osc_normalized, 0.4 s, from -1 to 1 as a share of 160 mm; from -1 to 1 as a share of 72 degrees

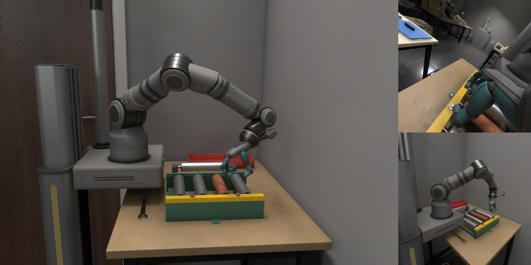R 401 -192 131, 2 -32 -95, -99 -14 3, 28, tips 13 8 94, 14 60 91, 5 37 63. Base. Camera 207 -1098 465, 9 97 -21, 100 -9 1

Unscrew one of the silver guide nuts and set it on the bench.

[0.024, -0.012, -0.127, 0.148, -0.060, -0.375, 0.58, 0.009, 0.032, -0.001, 0.000, 0.000, 0.000, 0.000, 0.000, 0.000, 0.000, 0.000, 0.000]
